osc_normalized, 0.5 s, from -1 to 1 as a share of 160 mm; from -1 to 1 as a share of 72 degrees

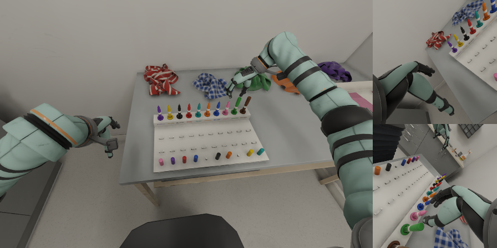R 576 -276 161, 0 -1 -100, 4 100 -1, 33, tips 13 15 105, 20 61 105, 6 61 105. L 400 169 177, 0 0 -100, -100 0 0, 81, tips 13 10 103, 18 -89 104, 3 -90 105. Base. Camera 153 -11 540, 61 -9 -79, -13 -99 2

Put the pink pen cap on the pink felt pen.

[-0.410, 0.620, -0.088, 0.000, 0.000, 0.000, 0.23, 0.000, 0.000, 0.000, 0.000, 0.000, 0.000, 0.000, 0.000, 0.000, 0.000, 0.000, 0.000, 0.000, 0.000, 0.000, -1.00, 0.000, 0.000, 0.000, 0.000, 0.000, 0.000, 0.000, 0.000, 0.000, 0.000, 0.000, 0.000]
